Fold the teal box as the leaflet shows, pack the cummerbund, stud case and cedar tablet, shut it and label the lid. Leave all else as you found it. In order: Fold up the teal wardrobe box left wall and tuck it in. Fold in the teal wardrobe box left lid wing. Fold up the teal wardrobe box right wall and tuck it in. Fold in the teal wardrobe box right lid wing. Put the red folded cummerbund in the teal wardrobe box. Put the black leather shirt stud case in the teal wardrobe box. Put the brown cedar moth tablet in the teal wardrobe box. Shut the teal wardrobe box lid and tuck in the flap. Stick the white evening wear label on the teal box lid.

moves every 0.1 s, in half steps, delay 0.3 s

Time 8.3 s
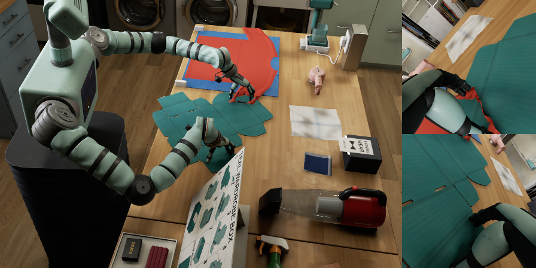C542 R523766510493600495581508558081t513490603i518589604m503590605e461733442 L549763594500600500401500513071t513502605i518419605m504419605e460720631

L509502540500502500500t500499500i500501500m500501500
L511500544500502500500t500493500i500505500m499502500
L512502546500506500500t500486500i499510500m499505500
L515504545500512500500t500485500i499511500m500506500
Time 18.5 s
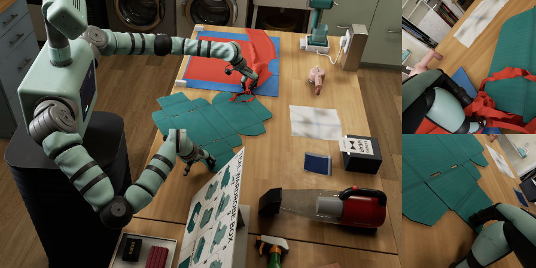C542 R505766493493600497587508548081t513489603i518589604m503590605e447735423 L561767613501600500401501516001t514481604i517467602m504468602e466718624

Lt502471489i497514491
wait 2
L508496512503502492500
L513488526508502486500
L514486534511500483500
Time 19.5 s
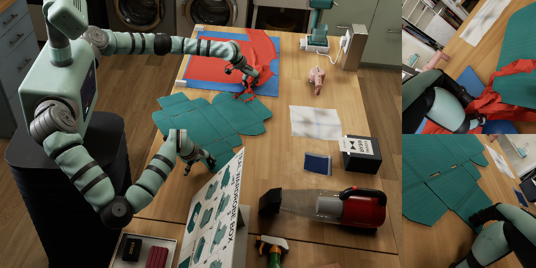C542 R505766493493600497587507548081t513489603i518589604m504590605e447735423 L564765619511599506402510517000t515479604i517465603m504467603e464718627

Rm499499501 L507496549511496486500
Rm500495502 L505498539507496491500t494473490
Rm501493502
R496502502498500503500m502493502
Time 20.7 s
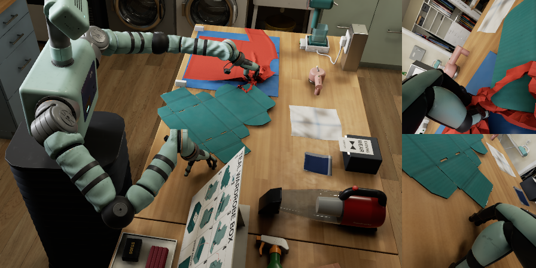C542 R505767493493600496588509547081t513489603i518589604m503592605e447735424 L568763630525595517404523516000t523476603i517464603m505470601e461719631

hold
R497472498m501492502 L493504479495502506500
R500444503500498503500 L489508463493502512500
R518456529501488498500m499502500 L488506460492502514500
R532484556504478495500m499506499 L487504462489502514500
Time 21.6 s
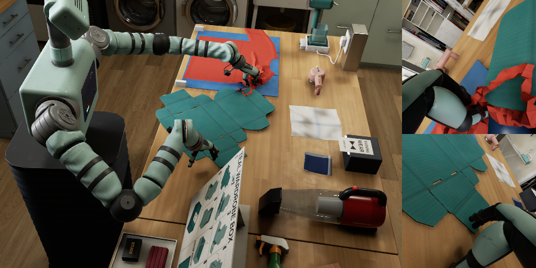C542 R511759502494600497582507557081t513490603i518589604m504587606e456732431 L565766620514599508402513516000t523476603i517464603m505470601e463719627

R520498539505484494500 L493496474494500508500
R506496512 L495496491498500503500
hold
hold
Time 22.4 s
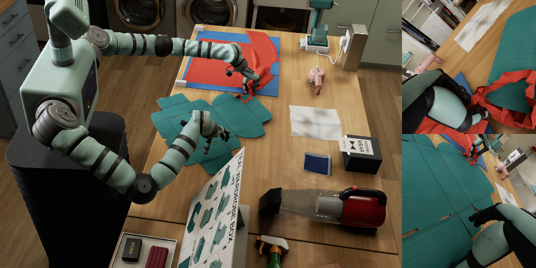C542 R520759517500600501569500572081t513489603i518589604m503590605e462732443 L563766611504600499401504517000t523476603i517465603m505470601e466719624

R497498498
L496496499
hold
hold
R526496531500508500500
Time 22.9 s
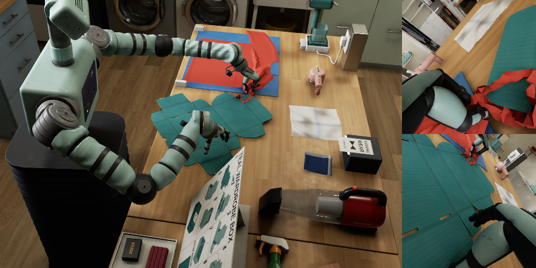C542 R520759517500600501569500572081t513489603i518589604m503590605e462733442 L563766611504600499401504517000t523476603i517465603m505470601e465719625

R554496563500514500500
R566496575500516500500
R568496575500516497500
R571496569501514496500
R571498561502512497500
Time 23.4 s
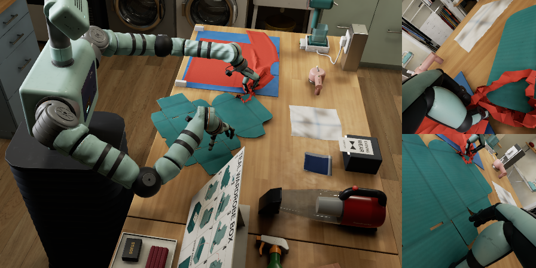C542 R528759526499600501574500567081t513489603i518589604m503590605e468729456 L563766611504600499401504517000t523476603i517465603m505470601e465719625

R566512549
R555528536500502497500
R529540518
R505540504500502497500
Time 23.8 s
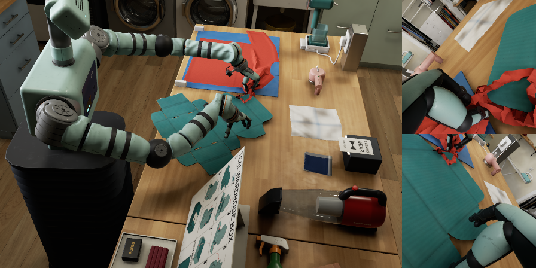C542 R545760541499600501580500560081t513489603i518589604m503590605e472720479 L563766611504600499401504517000t523476603i517465603m505470601e465719625

R498524496
hold
Rm500501501
hold
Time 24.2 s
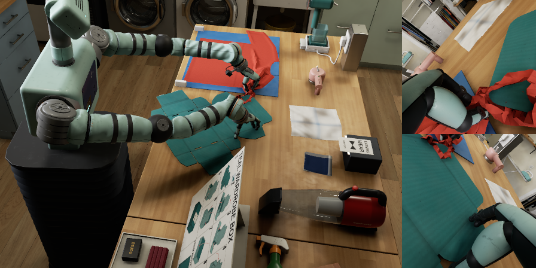C542 R551767545501600501581499559081t513489603i518589604m503589604e471715491 L563766611504600499401504517000t523476603i517464603m505470601e465719625

Rm500500502
hold
Rm499502502 L501498498
L502498497
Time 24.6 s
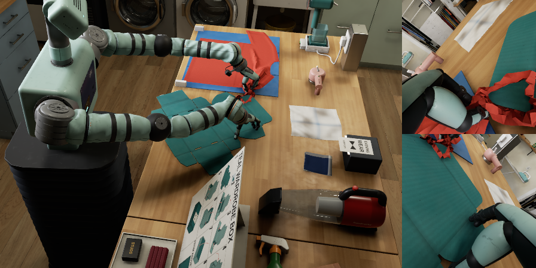C542 R551767545502600502581497559081t513489603i518589604m504588604e471715491 L563766611504600499401504517000t523476603i517464603m505470601e466719624

hold
Rt499501500m499503501 L501498498
hold
hold
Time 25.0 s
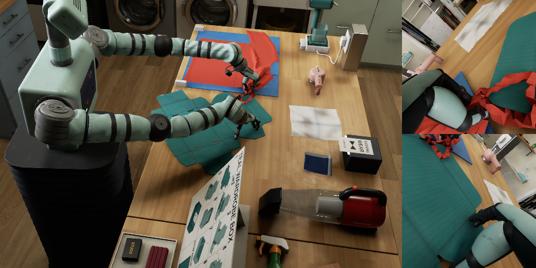C542 R551767545503600502581497559081t513489603i518589604m504588606e471715491 L563766611504600499401504517000t523476603i517465603m505470601e466719624

Rm498504500 L498498512504500498500
Rt499502501 L497498523508498493500
R494512495 L498496529507498491500
Rm498504500 L496496530507500491500
Rm498504500 L498498529507500491500
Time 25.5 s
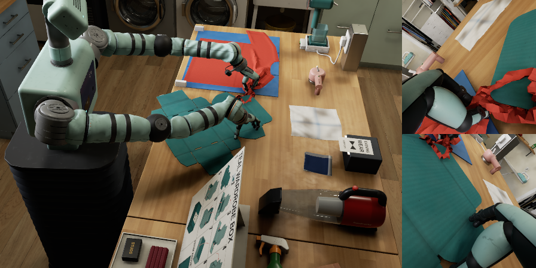C542 R551767545503600502581497559081t513489603i518589604m504588605e471716491 L563766614506600502402506516000t523476603i517464603m505470601e465719625

L498496529506498492500
L498496519504500495500
Rt499499499
Rm499500501
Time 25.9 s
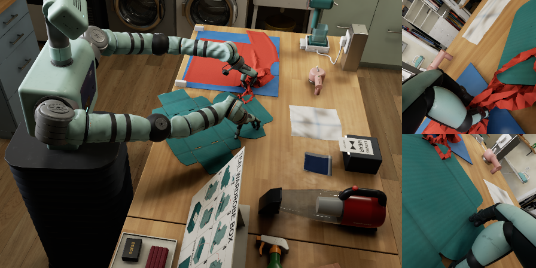C542 R551767545502600502581497559081t513491604i518589604m503592605e471715491 L562766620513599507402512516000t523476603i517464603m505470601e461720630

Rt498498499
Rt498497499m499499501
R495514493m499498501
R495516493t498497499 L496498505
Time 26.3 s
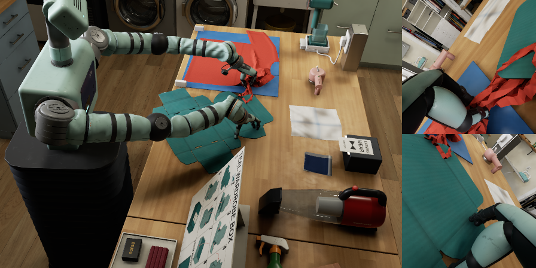C542 R551767545501600502581498559081t514492603i518589604m503593605e471715491 L562765620514599507402513517000t523476603i517464603m505470601e461720630

R495516493t498498499m500496501 L482500506
L469500511500500503500
Rt498499499m500495502 L464498510499500504500
R495516493t498500499 L461500507496500505500
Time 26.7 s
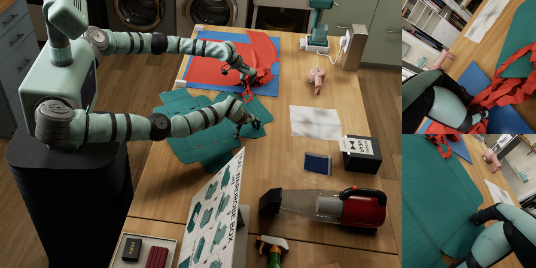C542 R551767545502600502581498559081t513490603i518589604m503593605e471715492 L560766621514599508402513517000t523476603i517464603m505470601e459720632

Rm500494502 L461500507498500506500e472492532
Rt498502500m500494502 L462500506
Rt498503501m500493502 L461500505499500504500
Rt499505501m499492502 L462498503498500506500
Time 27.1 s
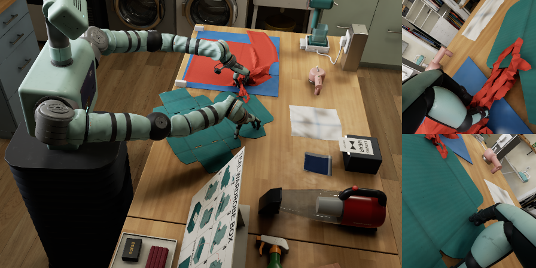C542 R551768545502600502581497559081t513490602i518589604m504593605e471715492 L552766622512599506402510516000t523475603i517464603m505470601e453720639

Rt499506501 L478500503
Rm497491502 L492500504
Rt500505501m497490502
Rt500504501m496490502
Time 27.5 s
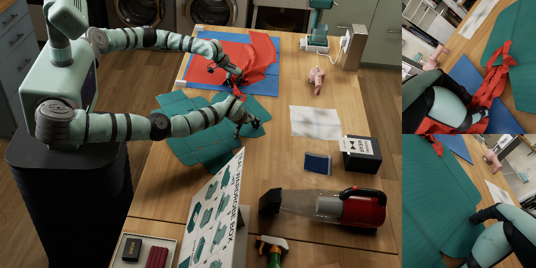C542 R551768545502600502580498560081t512490602i518589604m506593604e471715492 L545766622509599505402508516000t523475603i517464603m505470601e448719644

Rm496490503
Rm496490503
Rt500504501
hold
Rm498491502
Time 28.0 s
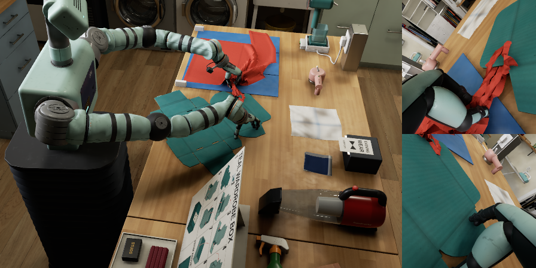C542 R551767545502600502580497560081t512491602i518589604m504590605e471715491 L545766622509599505402508516000t523475603i517464603m505470601e448719644

hold
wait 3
R493524492t500503500m500492502
R493528492m500493502 L502498504
L511498511503500500500
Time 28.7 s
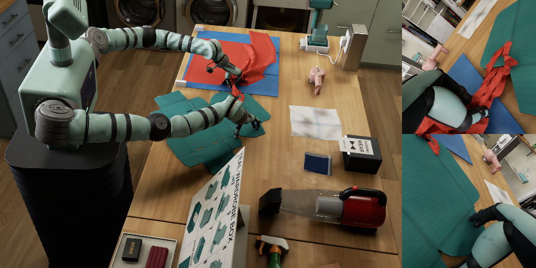C542 R551767545502600502580497559081t513491603i518589604m502589605e471715491 L545766622509599505402508516000t523475603i517464603m505470601e448719644

L521500519505500497500
Rt501503501 L520502526506500492500
Rm501492503 L512500533507500491500
R495530493 L505500539508498493500
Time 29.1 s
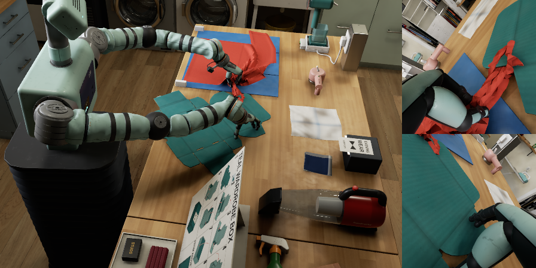C542 R551767545502600502580497559081t513491602i518589604m502590605e471715492 L547766623510599507402509516000t523475603i517464603m505470601e450719643

L498500542509498495500
L495500535t491479491m500501499
hold
Rm499490502 L502502520
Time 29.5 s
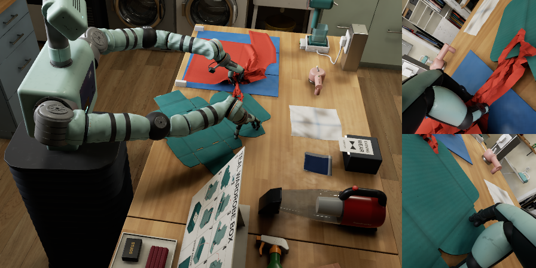C542 R551767545502600502581497559081t514492603i518589604m504591605e471714493 L549766628516598512402514517000t528469601i518463604m505471600e448720644

R497530495 Lt487485494
Rt498501500
Rm499490502
Rt498502500m499490502
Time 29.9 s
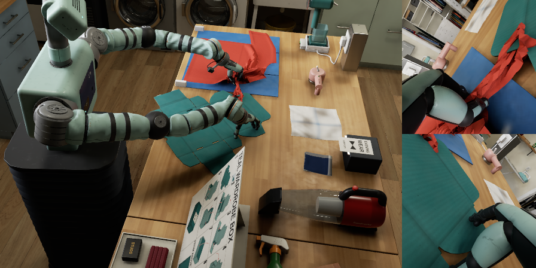C542 R551767545502600502581498559081t515492603i518589604m504591605e471714493 L548766629517598513402514517000t531466600i517463603m505471600e448720644

Rm499489502
Rt497502500
Rm498489503
hold
Rm498488503
Rt496502500
L500500526501498498500
Rm498488502 L497500539504498498500
L495502545506498499500
Rm498487502 L494502549504498498500
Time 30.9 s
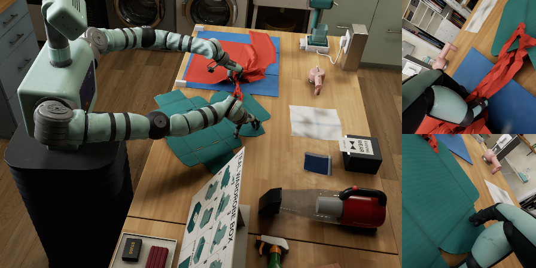C542 R551767545502600502580497559081t514492602i518589604m504591605e471714493 L548766630517598513403515517000t532466600i517464603m505471600e447720644

Rt495502500 L496500540t485488495
L497500526503498500500
Rt494501500
hold
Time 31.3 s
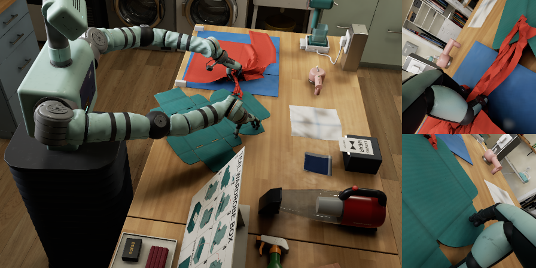C542 R551767545502600502580497559081t515493602i518589604m504590605e471714493 L547766635519597515403516517000t533464599i517466602m505471600e445719646

hold
Rm499491502
Rt495501500
Rm499492502 L505500504499500502500
Rt494501500m499492503 L514500486496500505500
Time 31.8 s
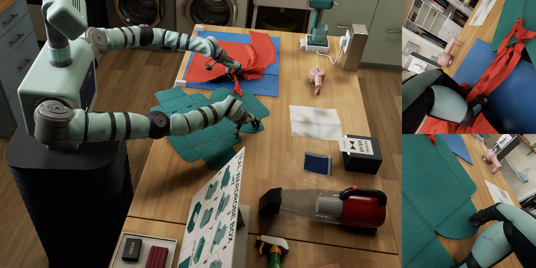C542 R551767545502600502581497559081t514493603i518589604m503587605e471714493 L547766636519597516403517517000t532464599i517467602m505471600e445719646

Rm499493503 L521500471494500508500
L524500463494500508500
Rt495502500m500494502 L531498464i498513492
Rm500495502 L540498475
R496512489m501496502 L546502483498500499500
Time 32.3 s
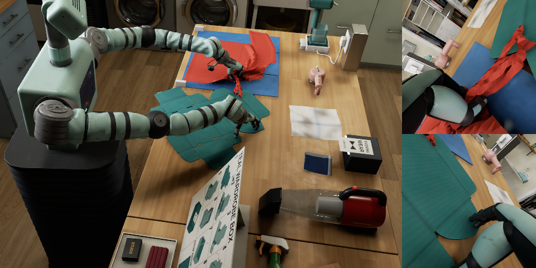C542 R551767546502600502581497559081t513493603i518589604m502587605e471715493 L550766632516598513402514516000t531464599i517467602m505471600e450720642

R496474489m501497502 L550502488498500496500
R488448503498496503500t499500500 L548498487
R466452534496492505500t503496501m500502500 L541492481498500496500
R448470556496490505500t504495501m500505498 L524492483
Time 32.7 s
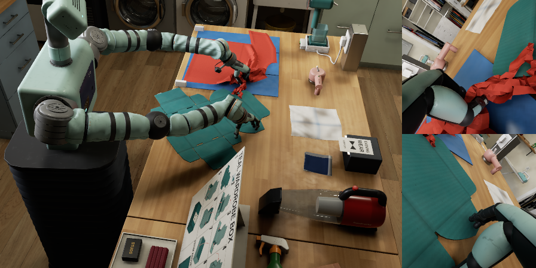C542 R551767545502600501581498559081t509494603i518589604m503587606e472716489 L558766627515598511402513516000t531465599i517467602m505471600e458720634

R442478564496488505500 L506494492500500497500
R455484551498490503500m500503499e494484531 Lt488490497i498510494m500497501
R477492523500494503500 Lt487502502i501493502m499483505
L498498496500500500500t485519505i501472504m498467506
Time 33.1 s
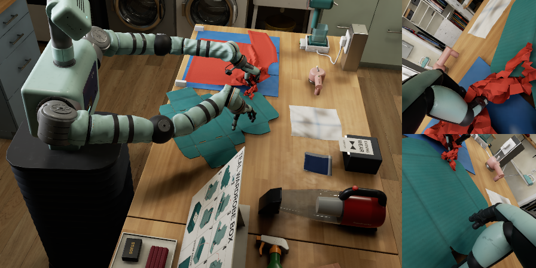C542 R545759554499600499577502564081t512490603i518589604m503587606e471715492 L567766624517598510403515516000t531465599i517467602m505471600e464719627

Lt485526505i502462504m499464504
R497498495500500500500 Lt483526503i500467501m501476501
Lt488522500i499484499m501487499
Lt490518498
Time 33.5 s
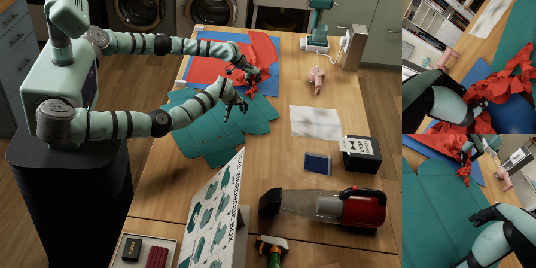C542 R541758559497600498575503567081t512490603i518589604m503589606e471713493 L568766624517598509403516516011t523474603i518452605m503448606e464719627

Lt493513498i499500500
Lt496509499i500501500
Lt499504500
Lt501502500
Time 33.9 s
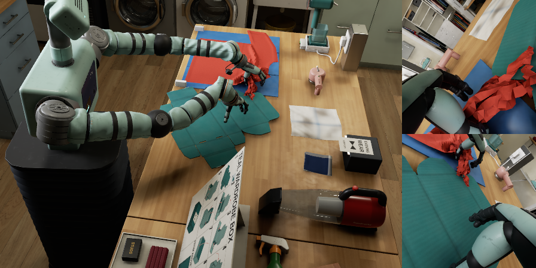C542 R540758559497600498575503567081t512490603i518589604m503589606e471713493 L567765623517598509403516516054t509496603i517429605m504430605e464719626

Lt503500500
Lt504499501
Lt505498501
Lt506497501
Lt506496501
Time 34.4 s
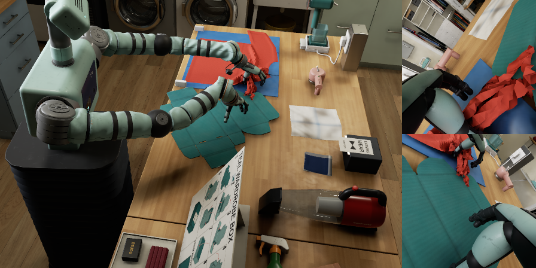C542 R540758559497600498575503567081t512490603i518589604m503589606e471713493 L567765624517598510403515516057t507499603i517429605m504429605e464719626

Lt507495501
Lt507495501
L498490496t507494501
L498464496t507494501
L495440493498498499500t501504500i500494500m500494500
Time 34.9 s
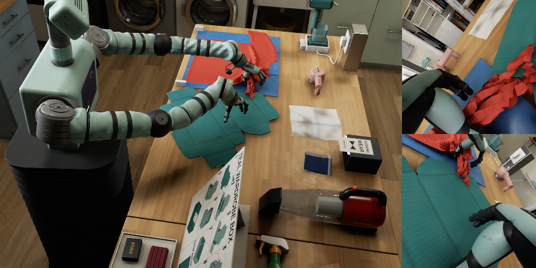C542 R540758559497600498575503567081t512490603i518589604m503589606e471713493 L567765624517598510403515516054t510496604i517429605m504429605e464719626

L488436483495494503500t498512500i500488500m500488500
L484442469494488508500t497513499m500488500
L479454453492482514500t498509500i500492500m500492500
L477468446489476517500
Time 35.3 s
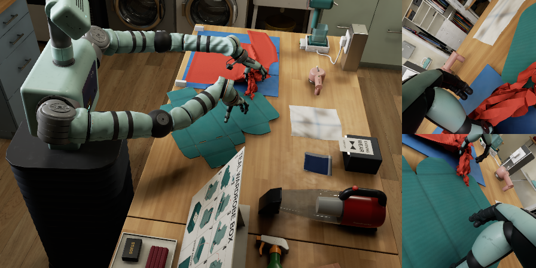C542 R541758559497600498575503567081t512490603i518589604m503589606e471713493 L567756622516598508402514514061t515497605i517423605m503423605e464715629

L476478443488474516500
L479486453489480514500
L489490476
hold
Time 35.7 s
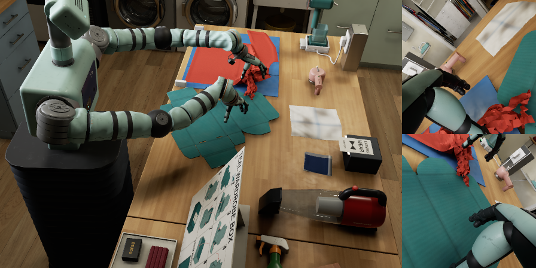C542 R541758559497600498575503567081t512490603i518589604m503589606e471713493 L562749611504600502400504496078t513506605i517415605m503416605e465712629

hold
hold
hold
L495496496
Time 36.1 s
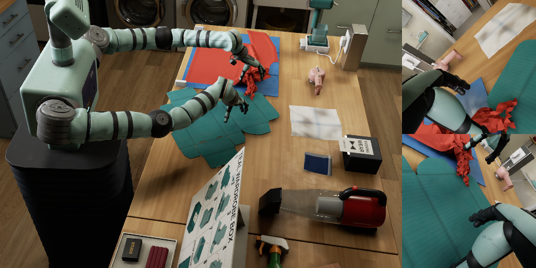C542 R541758559497600498575503567081t512490603i518589604m503589606e471713493 L561748608501600500400501492078t513506605i517415605m503416605e466711628

R494496495
L494496498
hold
hold
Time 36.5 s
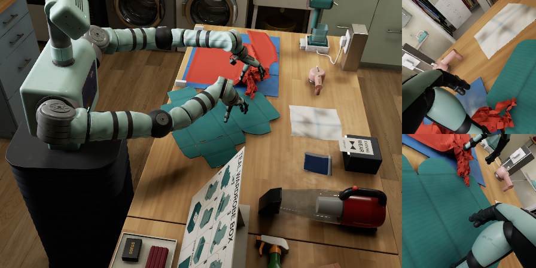C542 R540758559497600498574503567081t512490603i518589604m503589606e471714493 L561748608501600500400500493078t513506605i517415605m503416605e466711628

hold
B500503498
B500512489
B499525477
L498500506 B499539466
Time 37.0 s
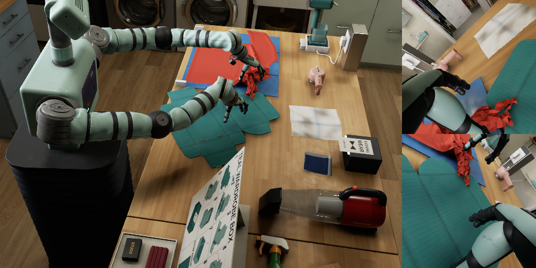C542 R540758558497600498575503567081t512490603i518589604m503589606e471714493 L560748608501600500400500493078t513506605i517415605m503416605e466711628

B500549458
R497498510 B500556452
B500559449
B500558449
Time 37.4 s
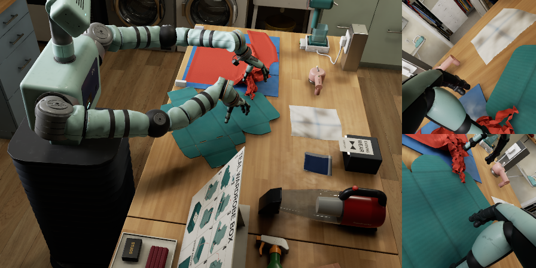C542 R542758558497600499580503560081t512490603i518589604m503589606e468713501 L566747606501600500400501501078t513506605i517415605m503416605e476711636

B500552454
B500544461
B499533471
B499520482
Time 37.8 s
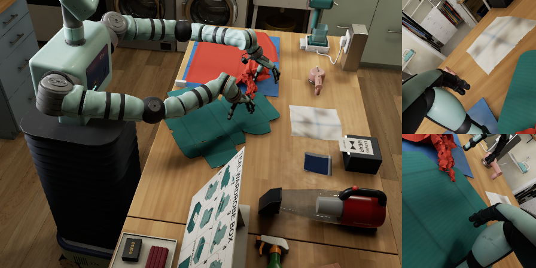C542 R547758561497600498588504547081t512490603i518589604m503589606e464714514 L578748605500600499401500516078t513506605i517415605m503416605e493711646

hold
hold
hold
hold
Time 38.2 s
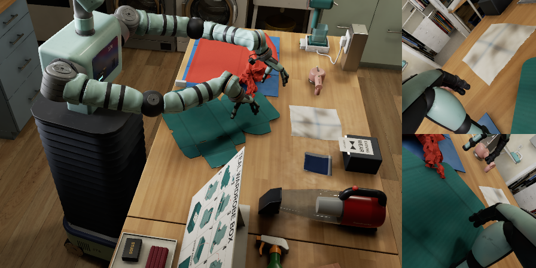C542 R550758561497600499592504540081t512490603i518589604m503589606e463714519 L584748602500600499403500524078t513506605i517415605m503416605e500711650

hold
hold
hold
hold
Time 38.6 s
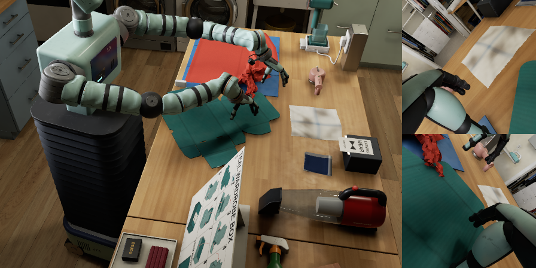C542 R549758560497600499591503540081t512490603i518589604m503589606e463714520 L583748601500600500403500524078t513506605i517415605m503416605e500711650

hold
hold
R474498482505490491500 L492496494500484503500t500497500i500504500m500504500
R452502467508480483500 L489498491499468504500t500491500i500509500m500510500
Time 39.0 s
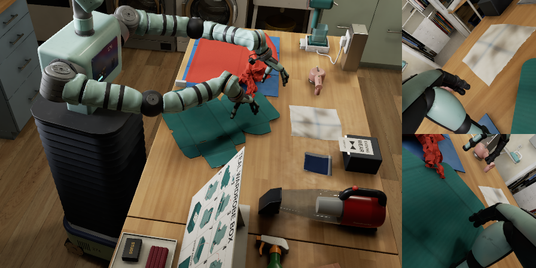C542 R549758561497600499591503540081t512490603i518589604m503589606e463714519 L584748602500600500403500524078t513506605i517415605m503416605e500711650

R450514463507482485500 L487498484499464504500t500489500i500511500m500512500
R461526472506486489500 L485498483501464506500t500490500i500510500m500510500
R477534487 L486502489501464508500t500497500i500504500m500505500
R491536498 L486506492500464510500t500497500i500503500m500503500
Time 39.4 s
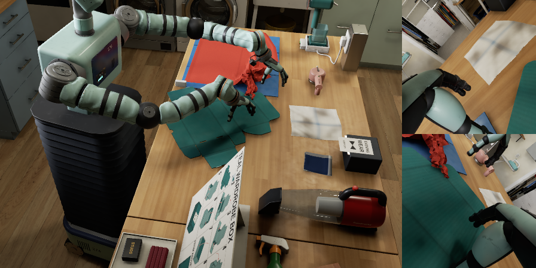C542 R543759556505600502587495548081t512490603i518589604m503589606e457725504 L582748600498600499400498508065t513500605i517422606m503422605e500711647

R498522503 L486510489498466512500t500501500i501500500m500501500
R497506500 L486516489497468513500t500493500i500505500m500503500
R497500498 L484534488495474519500t499500500i500501500m500501500
L484552488494482523500t500499500i500502500m500501500
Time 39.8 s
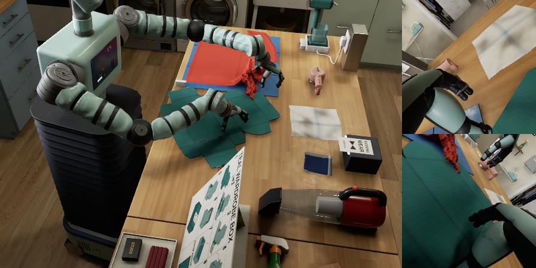C542 R540767554508600504585491552081t512489603i518589604m503589606e454730502 L580750598492600497402491481052t513494605i517429606m504430605e502711641

Rt502501500 L487558490495490519500i500499500m500499500
L491554495497498510500
L493532499
L494506501499500502500
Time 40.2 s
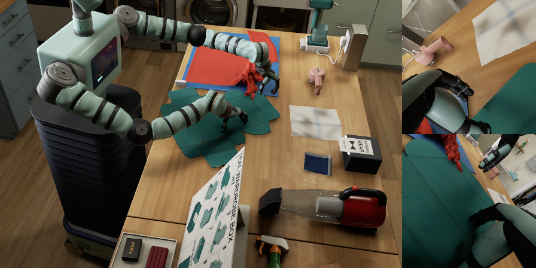C542 R540767554507600504585492552081t512489603i518589604m503589606e455730502 L577759595478597491410476465048t513492605i518431606m504431605e502713632

L490494497
Rt502502501 L482494494
L478496493499500502500
L479496494
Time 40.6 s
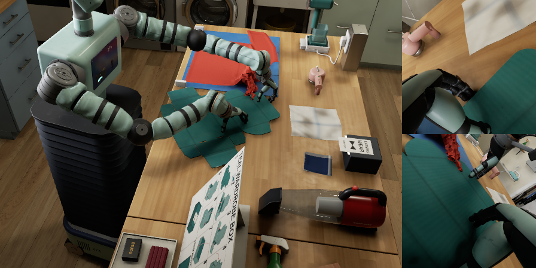C542 R540767554507600504585492552081t512489603i518589604m503589606e455730502 L576766595474596490411472464049t513491605i518431606m504430605e502715631

Rt502502500 L487494494
hold
Rt502503500m501501499
Rt503504501
